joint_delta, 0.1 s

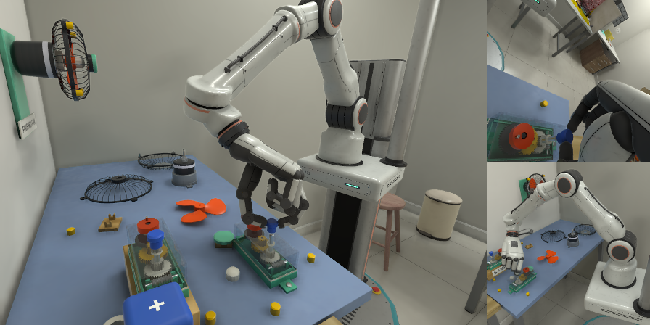R joints 3 37 89 -114 -94 48, 604 109 901, 20 24 -95, -71 71 3, 9, tips 25 44 155, 25 85 157, 9 64 89, -14 61 80, -31 59 73. Torso joints 516. Base. Camera 975 368 1176, -70 -66 -29, -69 72 4

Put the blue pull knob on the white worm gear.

R500501502499504496491t501505499i501496498m500500501r500500500l501499500 B500500500
